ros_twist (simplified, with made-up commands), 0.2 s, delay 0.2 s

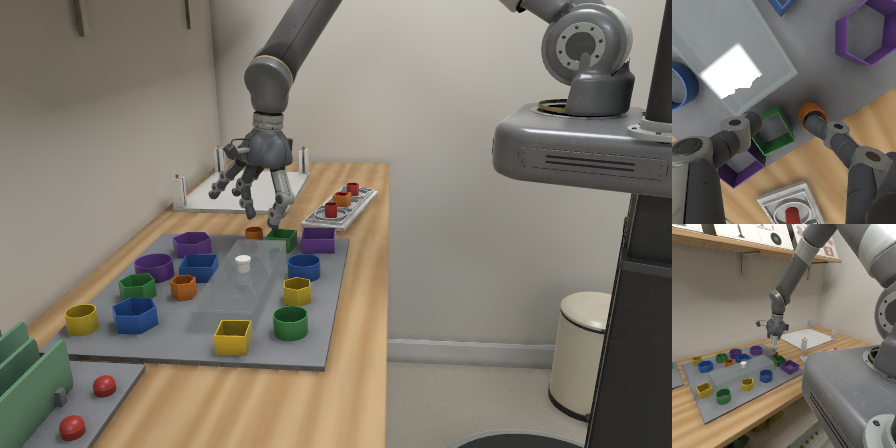R 624 107 95, 9 7 -99, 96 -27 7, 47, tips 0 -36 176, 30 124 157, 0 34 178, -30 123 159. Camera -11 1010 472, 43 -83 -35, -89 -46 -1

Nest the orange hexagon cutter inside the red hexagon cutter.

twist: {linear: {x: 0.006, y: 0.119, z: 0.000}, angular: {x: -0.07, y: -0.02, z: 0.82}}
gripper: {position: 0.048}
thumb: {thumb_x: 0.000, thumb_y: 0.000, thumb_z: 0.000}
index: {index_x: 0.000, index_y: 0.000, index_z: 0.000}
middle: {middle_x: 0.000, middle_y: 0.000, middle_z: 0.000}
ring: {ring_x: 0.000, ring_y: 0.000, ring_z: 0.000}
